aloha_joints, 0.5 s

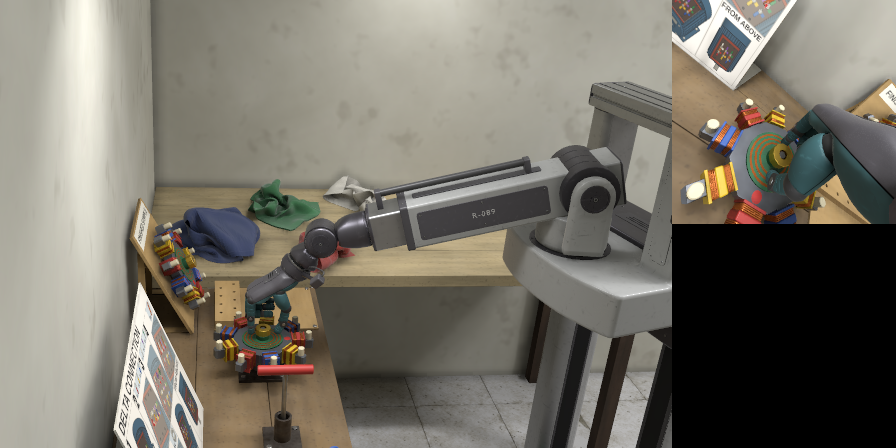R joints 23 73 45 6 -37 -12, 620 -215 95, -1 -1 -100, 96 -27 -1, 21, tips 15 20 122, 15 75 123, 6 36 87, -9 32 78, -18 32 70. Torso joints 715. Base. Camera 1131 1182 986, -39 -83 -40, -91 40 7
[0.403, 1.275, 0.045, 0.111, -0.645, -0.203, 0.22, 0.015, 0.020, 0.122, 0.015, 0.075, 0.123, 0.006, 0.036, 0.087, -0.009, 0.032, 0.078, -0.018, 0.032, 0.070, 0.715, 0.000, 0.000, 0.000]

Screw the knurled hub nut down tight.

[0.543, 1.312, 0.122, 0.669, -1.181, -1.500, 0.22, 0.015, 0.019, 0.122, 0.015, 0.076, 0.123, 0.006, 0.037, 0.087, -0.009, 0.031, 0.078, -0.018, 0.032, 0.071, 0.715, 0.000, 0.000, 0.000]
